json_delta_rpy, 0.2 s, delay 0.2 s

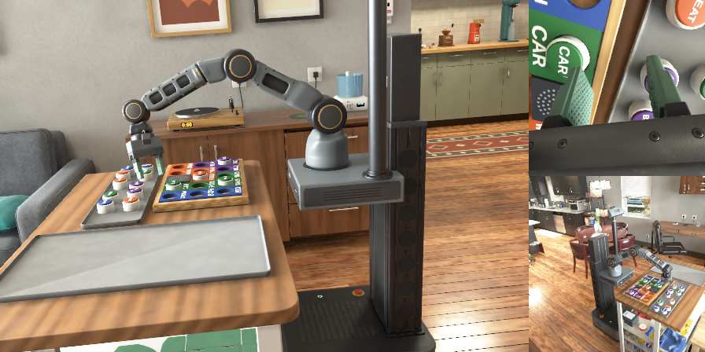R 614 95 885, -14 27 -95, 89 46 0, 55. Base. Camera 337 1562 1291, -4 -96 -29, -100 6 -7

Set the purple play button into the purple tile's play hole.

{"arm": {"position": {"x": 11.8, "y": 0.5, "z": -4.8}, "rotation": {"roll": 0.2, "pitch": -0.3, "yaw": -5.0}, "grip": 0.61}}
